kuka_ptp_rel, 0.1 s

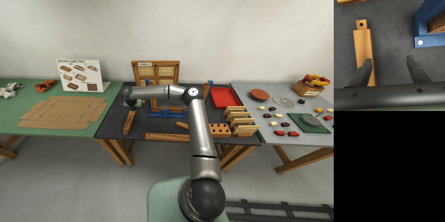R joints 14 71 81 90 89 -80 88, 610 266 108, 32 -7 -94, -20 -98 0, 63. Torso joints 514. Base. Head -9 47. Camera 11 138 705, 67 -11 -73, -16 -99 0

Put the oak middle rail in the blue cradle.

PTP_REL {A1 -1.43, A2 1.10, A3 0.63, A4 -3.90, A5 3.17, A6 -1.55, A7 -2.68}
